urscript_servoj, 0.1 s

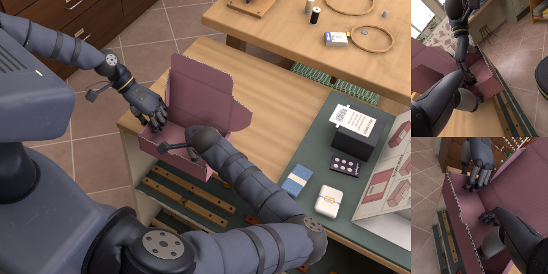R joints 57 33 -81 104 40 -55 36, 506 -19 817, 2 1 -100, 75 66 2, 84, tips 16 -3 124, 21 95 125, 3 96 125, -13 96 121, -27 96 107. L joints 93 42 -126 90 -29 33 94, 508 129 836, 1 -15 -99, -4 99 -15, 4, tips 16 -44 122, 21 -62 124, 4 -63 124, -13 -65 120, -28 -65 109. Torso joints 686. Base. Camera -100 -395 1800, 54 30 -78, 52 -86 3
servoj([0.9938, 0.5706, -1.4150, 1.8225, 0.6923, -0.9647, 0.6262]) # right
rq_move(33) # right
set_thumb([0.016, -0.003, 0.124]) # right
set_index([0.021, 0.095, 0.125]) # right
set_middle([0.003, 0.096, 0.125]) # right
set_ring([-0.013, 0.096, 0.121]) # right
set_little([-0.027, 0.096, 0.107]) # right
servoj([1.6150, 0.7352, -2.1942, 1.5697, -0.5014, 0.5737, 1.6419]) # left
rq_move(246) # left
set_thumb([0.016, -0.044, 0.122]) # left
set_index([0.021, -0.062, 0.124]) # left
set_middle([0.004, -0.063, 0.124]) # left
set_ring([-0.013, -0.065, 0.120]) # left
set_little([-0.028, -0.065, 0.109]) # left
set_torso([0.686])
set_base([0.000, 0.000, 0.0000])

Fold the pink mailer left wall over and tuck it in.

servoj([0.9869, 0.5672, -1.4217, 1.8072, 0.6974, -0.9610, 0.6222]) # right
rq_move(73) # right
set_thumb([0.016, 0.002, 0.125]) # right
set_index([0.021, 0.096, 0.125]) # right
set_middle([0.003, 0.096, 0.126]) # right
set_little([-0.027, 0.097, 0.106]) # right
servoj([1.5671, 0.7671, -2.1350, 1.5570, -0.4635, 0.5950, 1.5876]) # left
rq_move(254) # left
set_thumb([0.021, -0.075, 0.103]) # left
set_index([0.020, -0.045, 0.118]) # left
set_middle([0.004, -0.057, 0.122]) # left
set_ring([-0.012, -0.061, 0.120]) # left
set_little([-0.028, -0.059, 0.108]) # left
set_base([0.000, 0.000, -0.0004])
